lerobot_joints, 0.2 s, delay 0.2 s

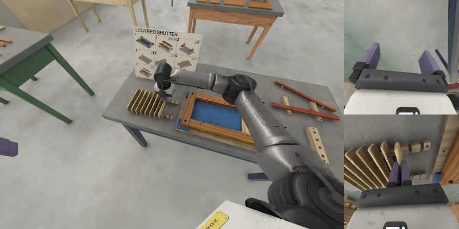R joints 73 38 -76 86 -104 92 96, 590 -232 58, 0 -1 -100, -77 -64 0, 5. L joints 117 56 -103 101 107 -97 45, 501 324 290, 0 0 -100, 0 -100 0, 94. Torso joints 307. Base. Head -33 60. Camera 216 -36 588, 42 -27 -87, -55 -84 0
{"right_j1.pos": 72.8, "right_j2.pos": 38.4, "right_j3.pos": -76.3, "right_j4.pos": 85.9, "right_j5.pos": -103.7, "right_j6.pos": 92.1, "right_j7.pos": 95.7, "right_grip.pos": 5, "left_j1.pos": 117.4, "left_j2.pos": 56.1, "left_j3.pos": -102.8, "left_j4.pos": 101.5, "left_j5.pos": 106.9, "left_j6.pos": -97.0, "left_j7.pos": 44.8, "left_grip.pos": 100, "t1.pos": 307.0, "forward.pos": 0.0, "left.pos": 0.0, "turn_left.pos": 0.0, "pan.pos": -33.0, "tilt.pos": 59.9}

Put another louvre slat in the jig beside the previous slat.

{"right_j1.pos": 71.7, "right_j2.pos": 51.8, "right_j3.pos": -72.5, "right_j4.pos": 101.6, "right_j5.pos": -101.2, "right_j6.pos": 90.5, "right_j7.pos": 97.5, "right_grip.pos": 0, "left_j1.pos": 117.4, "left_j2.pos": 56.2, "left_j3.pos": -102.8, "left_j4.pos": 101.5, "left_j5.pos": 106.9, "left_j6.pos": -97.0, "left_j7.pos": 44.8, "left_grip.pos": 100, "t1.pos": 307.0, "forward.pos": 0.0, "left.pos": 0.2, "turn_left.pos": 0.0, "pan.pos": -33.0, "tilt.pos": 59.9}
